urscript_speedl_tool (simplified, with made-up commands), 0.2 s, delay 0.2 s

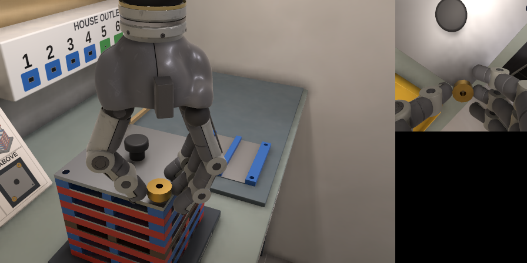R -37 260 316, 0 100 0, 97 0 24, 27, tips 0 -25 175, 30 23 177, 0 26 178, -30 24 177. Base. Camera 462, 2 51 86, 100 -4 0

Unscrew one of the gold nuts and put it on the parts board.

speedl(in_tool([-0.003, 0.000, -0.003, 0.00, 0.00, -0.60]), a=5)
rq_move(240)
set_thumb([0.000, 0.010, -0.004])
set_index([0.000, -0.016, 0.001])
set_middle([0.000, -0.021, 0.001])
set_ring([0.000, -0.011, -0.002])
set_base([0.000, 0.000, 0.00])
